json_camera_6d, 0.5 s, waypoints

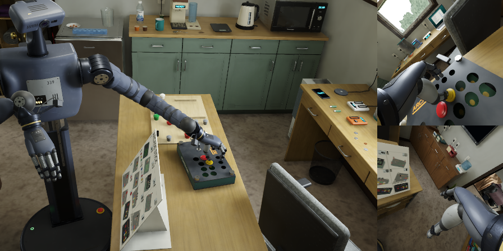R -453 133 1151, -6 83 55, 63 46 -62, 96, tips 15 -12 123, 21 106 124, 4 106 125, -13 107 122, -28 104 102. L 125 153 1679, 12 82 56, -99 13 2, 39, tips 17 -22 124, 24 -76 125, 7 -76 125, -10 -40 66, -21 -39 59. Base. Camera 1130, 7 -83 -55
{"right": {"position": [-0.453, 0.133, 1.151], "rotation": [0.773, -0.308, 0.555, 0.631, 0.462, -0.623], "gripper": 0.096, "thumb": [0.015, -0.012, 0.123], "index": [0.021, 0.106, 0.124], "middle": [0.004, 0.106, 0.125], "ring": [-0.013, 0.107, 0.122], "little": [-0.028, 0.104, 0.102]}, "left": {"position": [0.125, 0.153, 1.679], "rotation": [0.058, 0.555, -0.830, -0.991, 0.135, 0.020], "gripper": 0.039, "thumb": [0.017, -0.022, 0.124], "index": [0.024, -0.076, 0.125], "middle": [0.007, -0.076, 0.125], "ring": [-0.010, -0.040, 0.066], "little": [-0.021, -0.039, 0.059]}, "base": [0.000, 0.000, 0.000]}

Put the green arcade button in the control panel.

{"right": {"position": [-0.452, 0.133, 1.151], "rotation": [0.773, -0.307, 0.556, 0.631, 0.463, -0.622], "gripper": 0.096, "thumb": [0.015, -0.012, 0.123], "index": [0.021, 0.106, 0.124], "middle": [0.004, 0.106, 0.125], "ring": [-0.013, 0.107, 0.122], "little": [-0.028, 0.104, 0.102]}, "left": {"position": [0.066, 0.094, 1.741], "rotation": [0.251, 0.537, -0.806, -0.964, 0.214, -0.157], "gripper": 0.048, "thumb": [0.015, -0.016, 0.125], "index": [0.024, -0.078, 0.125], "middle": [0.007, -0.078, 0.125], "ring": [-0.010, -0.040, 0.066], "little": [-0.021, -0.039, 0.059]}, "base": [0.000, 0.000, 0.000]}
